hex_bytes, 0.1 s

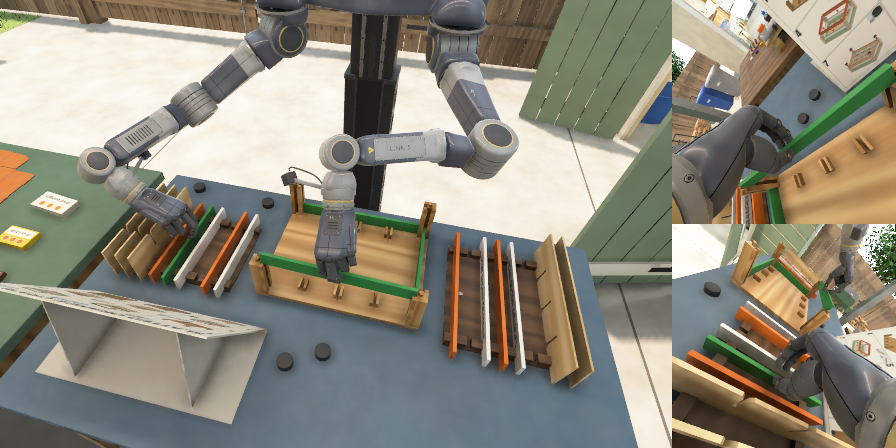R -365 684 613, 16 99 -4, 96 -16 -24, 14, tips 15 33 124, 24 62 125, 6 61 125, -10 41 66, -22 39 59. L 7 611 444, 19 98 -6, 24 1 97, 3, tips 15 -37 124, 24 -55 125, 6 -56 124, -10 -43 56, -22 -42 51. Base. Camera 749, 1 73 69, 100 -1 0

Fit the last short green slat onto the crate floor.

8017FA83E800800800DB68008008008008008008008008008008008008008008008257FE8A58047F77FEFFF800800800800800800800800800800800800800800800800800800
